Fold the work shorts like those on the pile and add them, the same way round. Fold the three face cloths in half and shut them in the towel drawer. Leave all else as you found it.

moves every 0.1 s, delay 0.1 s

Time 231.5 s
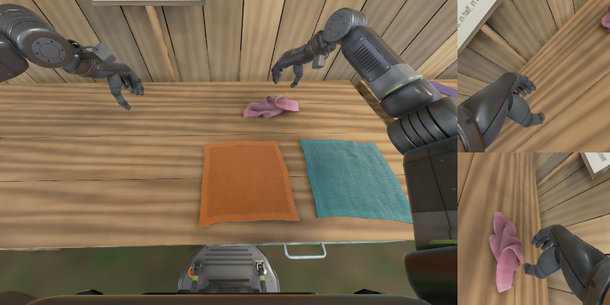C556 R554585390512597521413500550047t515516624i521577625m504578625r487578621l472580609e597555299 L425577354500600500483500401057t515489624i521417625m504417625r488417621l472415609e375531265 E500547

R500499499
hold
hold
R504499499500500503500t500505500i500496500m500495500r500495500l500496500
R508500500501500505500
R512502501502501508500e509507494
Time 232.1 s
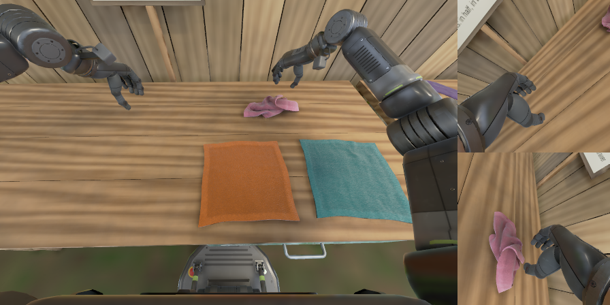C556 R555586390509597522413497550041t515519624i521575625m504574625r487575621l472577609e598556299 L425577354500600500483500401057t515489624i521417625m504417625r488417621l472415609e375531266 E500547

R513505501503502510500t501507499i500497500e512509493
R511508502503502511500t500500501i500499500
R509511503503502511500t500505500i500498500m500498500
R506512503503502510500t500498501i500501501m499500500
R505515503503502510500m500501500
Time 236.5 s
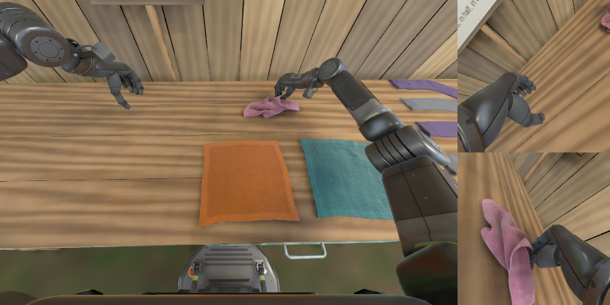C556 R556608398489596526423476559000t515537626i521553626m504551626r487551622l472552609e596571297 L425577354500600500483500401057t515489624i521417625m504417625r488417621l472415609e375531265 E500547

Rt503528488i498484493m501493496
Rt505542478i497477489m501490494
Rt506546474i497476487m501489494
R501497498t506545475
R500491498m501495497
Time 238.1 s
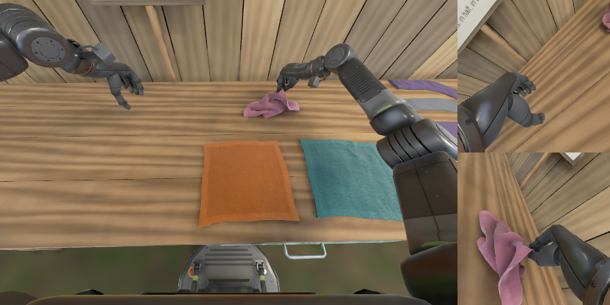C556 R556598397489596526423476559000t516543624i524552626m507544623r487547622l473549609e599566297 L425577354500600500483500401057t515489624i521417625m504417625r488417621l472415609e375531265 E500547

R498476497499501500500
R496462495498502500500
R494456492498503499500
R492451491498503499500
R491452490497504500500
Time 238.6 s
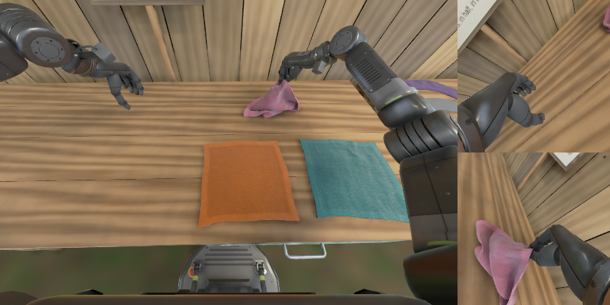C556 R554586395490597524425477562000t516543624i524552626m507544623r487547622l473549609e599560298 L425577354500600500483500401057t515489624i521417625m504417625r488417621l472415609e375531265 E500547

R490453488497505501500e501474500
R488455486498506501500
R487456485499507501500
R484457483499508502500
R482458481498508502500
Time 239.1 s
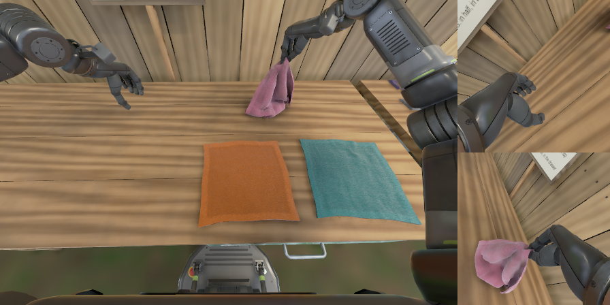C556 R549563389492597521431479569000t516543624i524552626m507544623r487547622l473549609e600548298 L425577354500600500483500401057t515489624i521417625m504417625r488417621l472415609e375531265 E500547

R481459480498508502500
R480459479499508501500
R480460478499508501500i495474487e495476499
R480461478499508502500e494476499
R479462477499508502500e492476499
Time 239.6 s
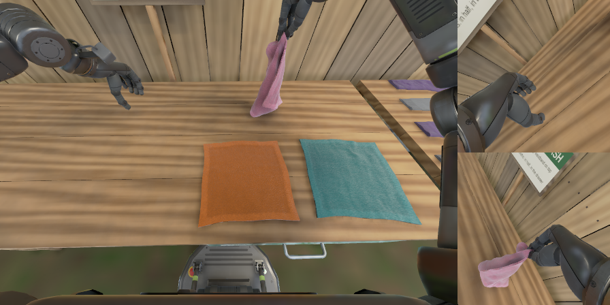C556 R539543380492598520442479579000t516543624i523552626m507544623r487547622l473549609e599538297 L425577354500600500483500401057t515489624i521417625m504417625r488417621l472415609e375531265 E500547

R479462476499509502500e490475499
R479463475500509502500
R479465474500509502500
R479466473501508502500
R480468474501508502500
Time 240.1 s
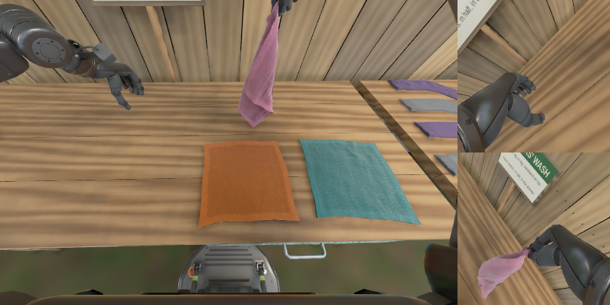C556 R528525369492598520455478587000t515543624i522553626m507544623r487547622l473549609e595526296 L425577354500600500483500401057t515489624i521417625m504417625r488417621l472415609e375532266 E500547

R482472476501507502500
R485477480500506501500
R489483484500504501500
R495490491
hold
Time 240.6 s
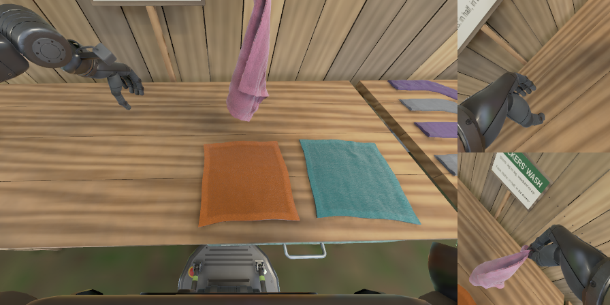C556 R520513358492597522465476591000t516543624i522553626m507544623r487547622l473549609e590517295 L425577355500600500483500401057t515489624i521417625m504417625r488417621l472415609e375532266 E500547

hold
hold
hold
hold
hold
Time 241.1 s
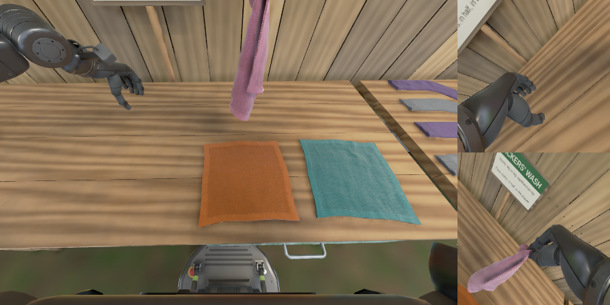C556 R519512358492597522466476591000t516543624i522553626m507544623r487547622l473549609e589516295 L425577355500600500483500401057t515489624i521417625m504417625r488417621l472415609e375531266 E500547

R502499498
hold
hold
hold
hold
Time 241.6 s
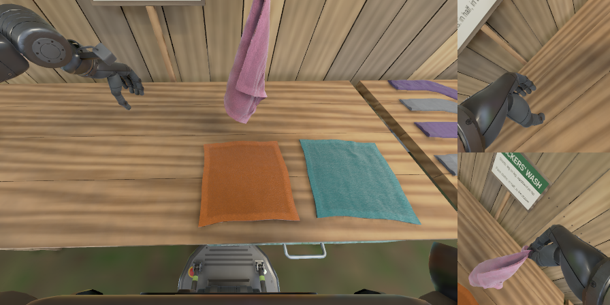C556 R519512357492597522466476591000t516543624i522553626m507544623r487547622l473549609e590516295 L425577354500600500483500401057t515489624i521417625m504417625r488417621l472415609e375531266 E500547

hold
hold
hold
hold
hold
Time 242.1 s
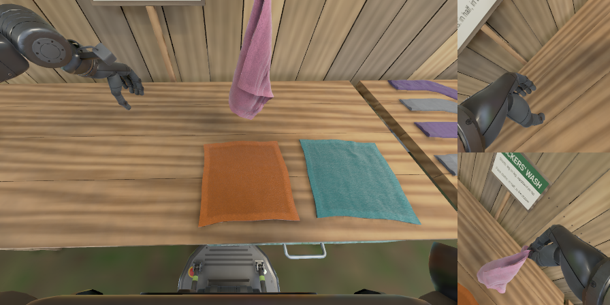C556 R519512357492597522466476591000t516543624i522553626m507544623r487547622l473549609e590516295 L425577354500600500483500401057t515489624i521417625m504417625r488417621l472415609e375532266 E500547

hold
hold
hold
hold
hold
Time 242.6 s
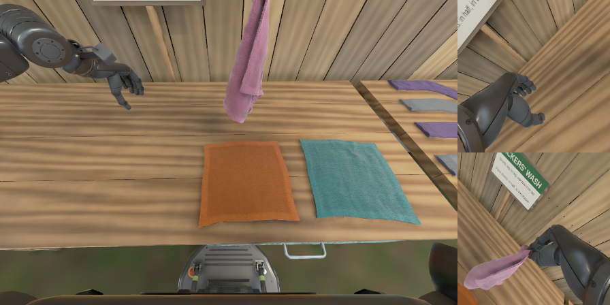C556 R519512357492597522466476591000t516543624i522553626m507544623r487547622l473549609e590516295 L425577354500600500483500401057t515489624i521417625m504417625r488417621l472415609e375532266 E500547

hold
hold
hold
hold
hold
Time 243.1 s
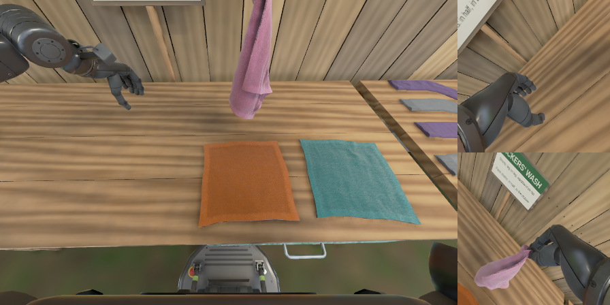C556 R519512357492597522466476591000t516543624i522553626m507544623r487547622l473549609e590516295 L425577354500600500483500401057t515489624i521417625m504417625r488417621l472415609e375532266 E500547

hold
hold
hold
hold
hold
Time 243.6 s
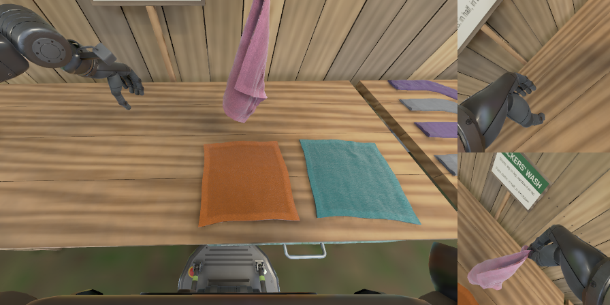C556 R519512357492597522466476591000t516543624i522553626m507544623r487547622l473549609e590516295 L425577354500600500483500401057t515489624i521417625m504417625r488417621l472415609e375532266 E500547

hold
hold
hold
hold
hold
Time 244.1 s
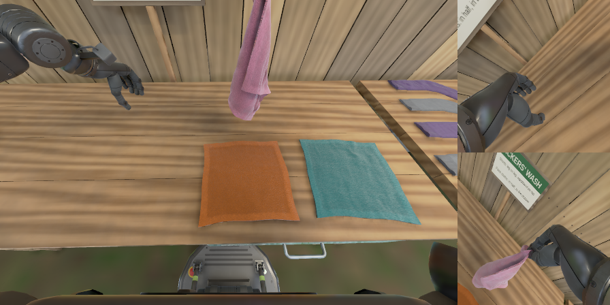C556 R519512357492597522466476591000t516543624i522553626m507544623r487547622l473549609e590516295 L425577354500600500483500401057t515489624i521417625m504417625r488417621l472415609e375532266 E500547

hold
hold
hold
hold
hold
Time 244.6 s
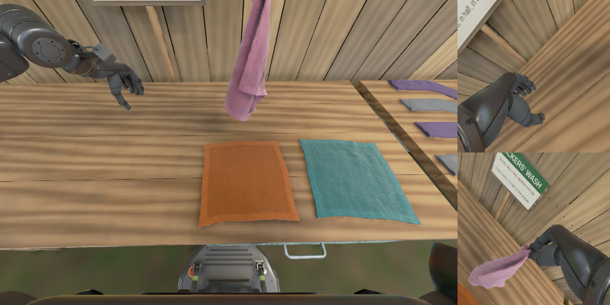C556 R519512357492597522466476591000t516543624i522553626m507544623r487547622l473549609e590516295 L425577354500600500483500401057t515489624i521417625m504417625r488417621l472415609e375532266 E500547

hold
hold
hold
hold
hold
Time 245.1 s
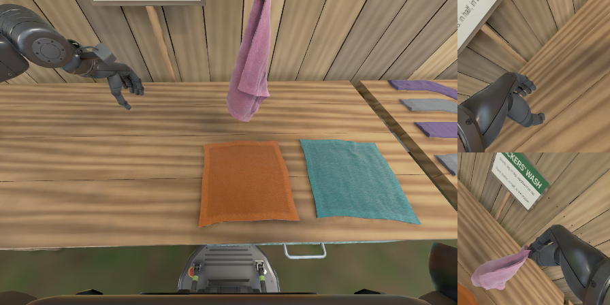C556 R519512357492597522466476591000t516543624i522553626m507544623r487547622l473549609e590516295 L425577354500600500483500401057t515489624i521417625m504417625r488417621l472415609e375532266 E500547

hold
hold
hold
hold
L508495495500498496500t500498500i500501500m500501500r500502500l500503500
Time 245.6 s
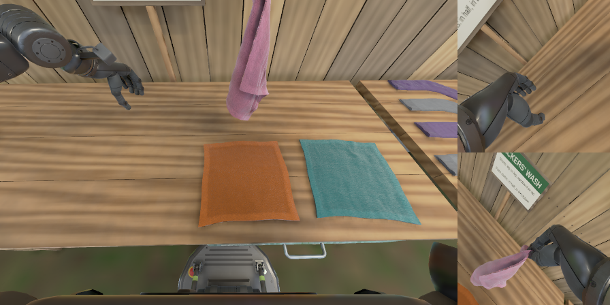C556 R519512357492597522466476591000t516543624i522553626m507544623r487547622l473549609e590516295 L425577354500600500483500401057t515489624i521417625m504417625r488417621l472415609e375532266 E500547

L517490491500497492500t500492500i500507500m500507500r500507500l500508500
L525486486500495488500t500488500i500512500m500512500r500512500l500513500
L530484484499494485500t500488500i500512500m500512500r500511500l500506500
L532484483499493484500t500496500i500502500m500501500r500505500l500503500
L533484484499493484500t501484497i500508498m500503499r500503500l500502500
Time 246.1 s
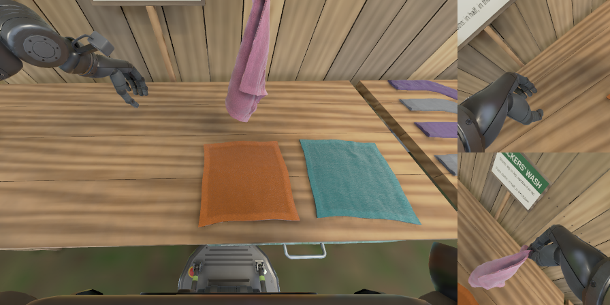C556 R519512357492597522466476591000t516543624i522553626m507544623r487547622l473549609e590516295 L434573350515599500489502401036t515479624i521427626m504428625r488428621l472426609e374532264 E500547

L533485486499493484500t500499500i500503500m500502500l500503500
L533486488499494483500t501494499i500506499m500503500e500498499
Re501498498 L532486489499494483500t501485496i500510498m500507499e501497500
L532487491499493484500t500501500i500501500m500501500e502498503
L532487493500493484500t499507501i500496501e503499505
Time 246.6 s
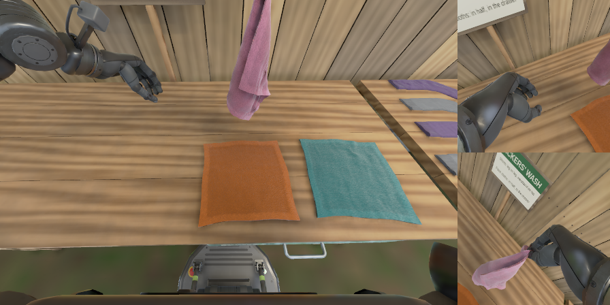C556 R519512357492597522466476591000t516543624i522553626m507544623r487547622l473549609e590516295 L451565344542591502502501400020t516468623i521435624m504431625r488430621l472428609e374531263 E500547

L532488495500494484500t499512503e504499507
L532489496501494483500e503499506
L532490497502494483500e504498507
L532491497503495483500t500501500e505501509
L532491497503495483500
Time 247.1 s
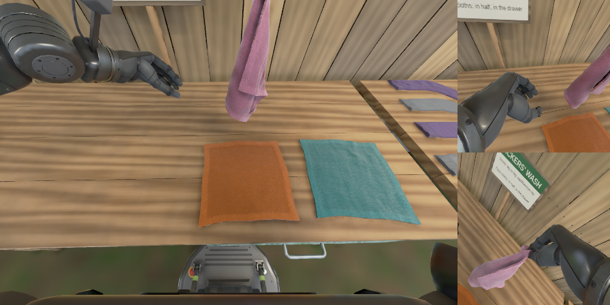C556 R519512357492597522466476591000t516543624i522553626m507544623r487547622l473549609e590515294 L468560342565575509513500401028t515475624i521432625m504431625r488430621l472428609e376530266 E500547

L532491497503494483500
L532490498503494484500
L530492498503495485500
L526494498503495486500
L521496498502496488500
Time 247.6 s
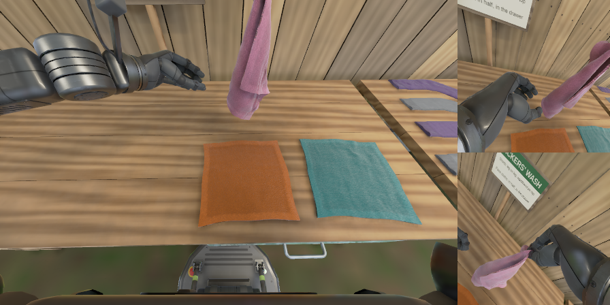C556 R519512357492597522466476591000t516543624i522553626m507544623r487547622l473549609e590515294 L484555342582554519522501402029t515475624i521431625m504431625r488430621l472428609e379533273 E500547

L516496498502497491500
L509497499501498495500
L504498499
hold
hold
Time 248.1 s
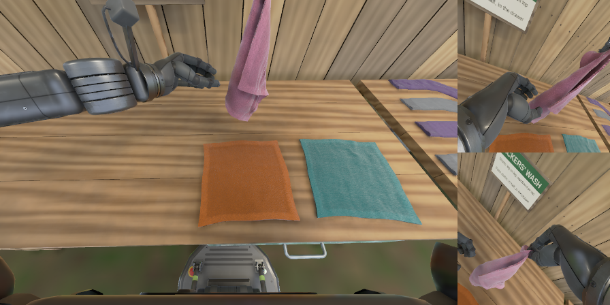C556 R519512357492597522466476591000t516543624i522553626m507544623r487547622l473549609e590515294 L491553342587543524527500404029t515475624i521431625m504431625r488430621l472428609e382537278 E500547

hold
hold
R501499499
hold
hold
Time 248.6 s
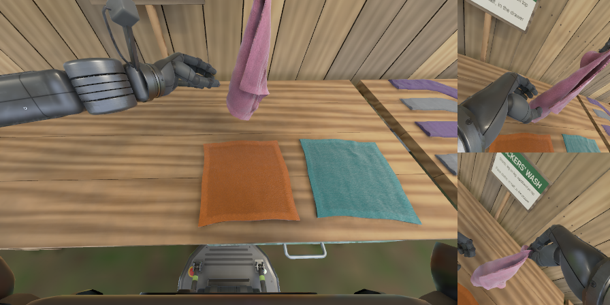C556 R519512357492597522466476591000t516543624i522553626m507544623r487547622l473549609e590515294 L491553342587543524527500404029t515475624i521431625m504431625r488430621l472428609e382537278 E500547

hold
hold
hold
hold
hold
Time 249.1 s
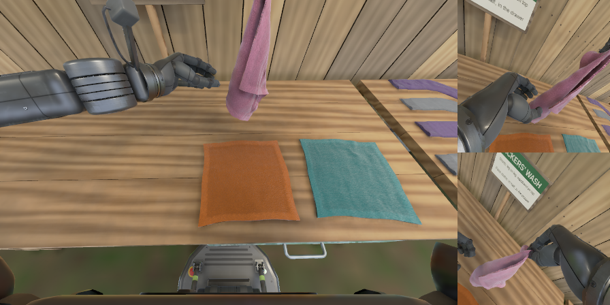C556 R519512357492597522466476591000t516543624i522553626m507544623r487547622l473549609e590515294 L491553342587543524527500404029t515475624i521431625m504431625r488430621l472428609e382537278 E500547

hold
hold
L504499498
L507499497
L511500497e506496507
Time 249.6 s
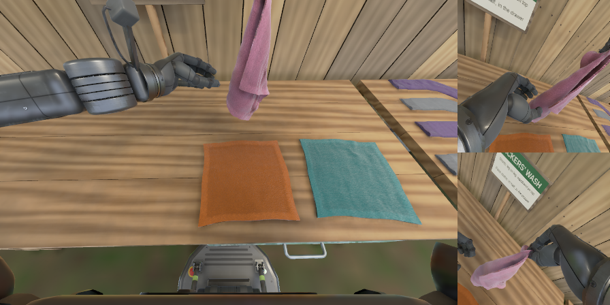C556 R519512357492597522466476591000t516543624i522553626m507544623r487547622l473549609e590515294 L491553342587543524527500404029t515475624i521431625m504431625r488430621l472428609e382537279 E500547

L513500497
L514500497
L514501497
L513501498
L514501498
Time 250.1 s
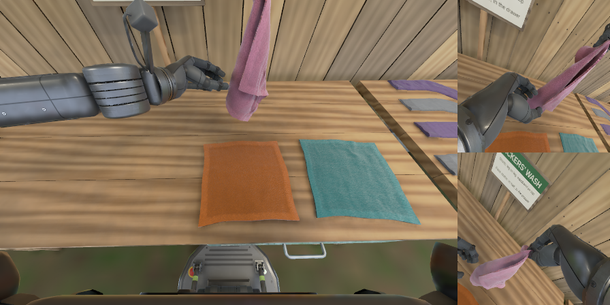C556 R519512357492597522466476591000t516543624i522553626m507544623r487547622l473549609e590516294 L497554341587543524527500404029t515475624i521431625m504431625r488430621l472428609e388536284 E500547

L514501498
L514501498
L513501499
L513501499e510498509
L513502499e511497509
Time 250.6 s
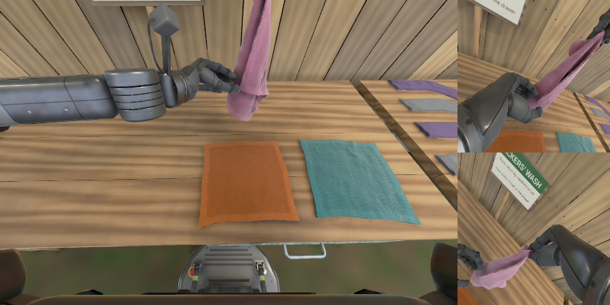C556 R519512357492597522466476591000t516543624i522553626m507544623r487547622l473549609e590516294 L503555340587543524527500404029t515475624i521431625m504431625r488430621l472428609e392537289 E500547

L513502500
L512501500
L511500500
L509500499
L507500499
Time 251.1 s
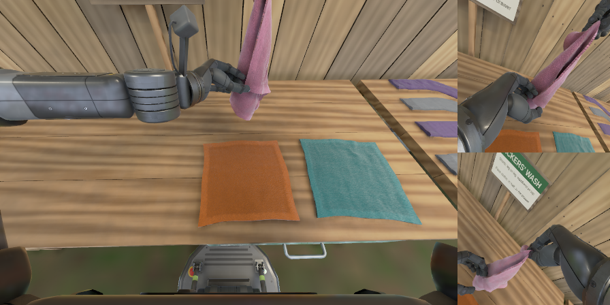C556 R519512357492597522466476591000t516543624i522553626m507544623r487547622l473549609e590515294 L509556341587543524527500404029t515475624i521431625m504431625r488430621l472428609e397536293 E500547

L504500499
hold
hold
hold
hold
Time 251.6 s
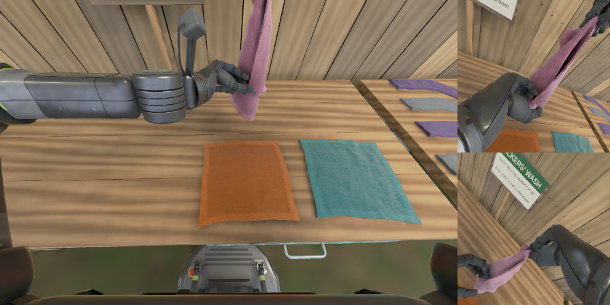C556 R519512357492597522466476591000t516543624i522553626m507544623r487547622l473549609e590515294 L511556341587543524527500404029t515475624i521431625m504431625r488430621l472428609e399536294 E500547

hold
hold
hold
hold
hold
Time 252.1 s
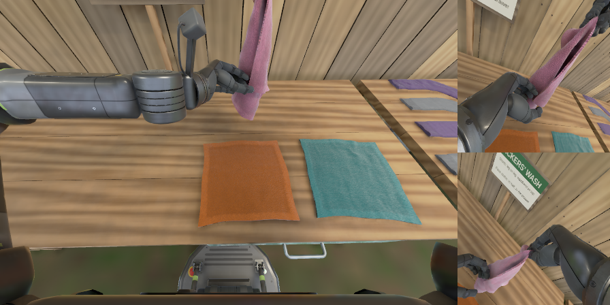C556 R519512357492597522466476591000t516543624i522553626m507544623r487547622l473549609e590515294 L511556341587543524527500404029t515475624i521431625m504431625r488430621l472428609e399536294 E500547

hold
hold
hold
hold
hold
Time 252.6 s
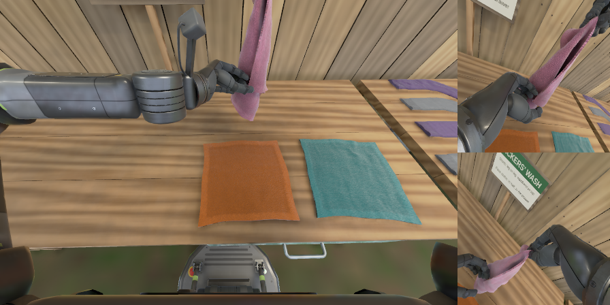C556 R519512357492597522466476591000t516543624i522553626m507544623r487547622l473549609e590515294 L511556341587543524527500404029t515475624i521431625m504431625r488430621l472428609e399536294 E500547

hold
hold
hold
hold
hold
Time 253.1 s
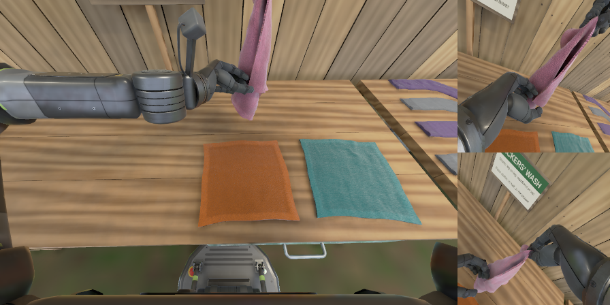C556 R519512357492597522466476591000t516543624i522553626m507544623r487547622l473549609e590515294 L511556341587543524527500404029t515475624i521431625m504431625r488430621l472428609e399536294 E500547

R497499497
R494499495
R490499493
R488499492
R488499491
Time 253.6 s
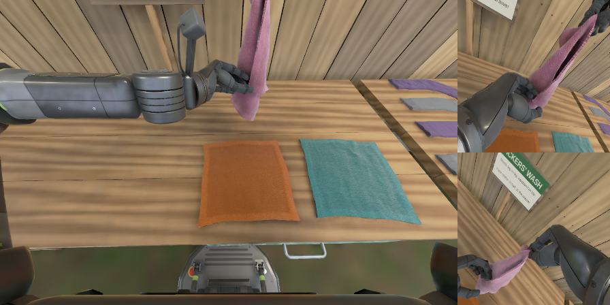C556 R517512356492597522466476591000t516543624i522553626m507544623r487547622l473549609e589515294 L511556341587543524527500404029t515475624i521431625m504431625r488430621l472428609e399536294 E500547

R488499492
R488499492
R488500492
R489500492
R490499493
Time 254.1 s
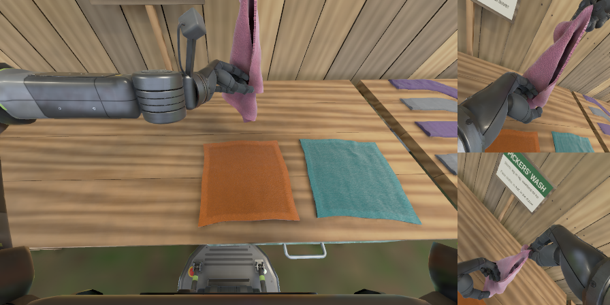C556 R511512352492597522466476591000t516543624i522553626m507544623r487547622l473549609e586514295 L511556341587543524527500404029t515475624i521431625m504431625r488430621l472428609e399536294 E500547

R492498494
R494499495
R497499496
R499499498
hold
